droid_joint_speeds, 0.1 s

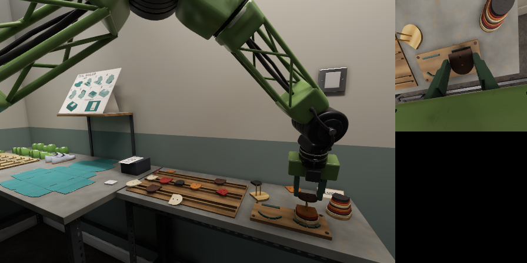R joints 18 49 83 25 37 -67, 1011 -254 86, 30 17 -94, 50 -87 0, 49. Torso joints 592. Base. Camera 461 -479 357, 56 81 -14, 82 -57 -2

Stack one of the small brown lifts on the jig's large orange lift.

[0.00, 0.03, 0.03, 0.04, -0.05, -0.05, 0.61, 0.000, 0.000, 0.000, 0.00]
